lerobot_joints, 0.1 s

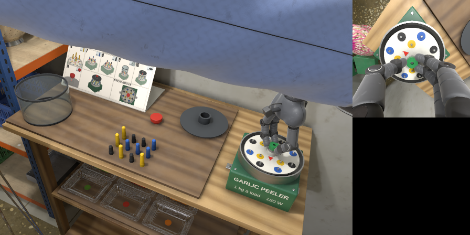R joints 78 53 -96 83 -74 -5 55, 796 -482 161, 0 0 -100, 43 90 0, 17, tips 0 -21 176, 15 18 177, -15 19 177. Torso joints 914. Camera 114 -702 752, 57 53 -63, 72 -69 7
{"j1.pos": 78.5, "j2.pos": 53.5, "j3.pos": -95.9, "j4.pos": 83.5, "j5.pos": -73.8, "j6.pos": -5.5, "j7.pos": 55.3, "grip.pos": 11, "thumb_x.pos": 0.0, "thumb_y.pos": -21.3, "thumb_z.pos": 176.4, "index_x.pos": 15.2, "index_y.pos": 18.0, "index_z.pos": 177.4, "middle_x.pos": -15.2, "middle_y.pos": 18.7, "middle_z.pos": 177.3, "t1.pos": 914.5}

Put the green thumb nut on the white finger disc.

{"j1.pos": 76.6, "j2.pos": 53.6, "j3.pos": -92.9, "j4.pos": 83.3, "j5.pos": -75.2, "j6.pos": -6.7, "j7.pos": 79.3, "grip.pos": 2, "thumb_x.pos": 0.0, "thumb_y.pos": -10.2, "thumb_z.pos": 172.5, "index_x.pos": 15.2, "index_y.pos": 10.7, "index_z.pos": 175.5, "middle_x.pos": -15.2, "middle_y.pos": 9.8, "middle_z.pos": 174.5, "t1.pos": 913.1}
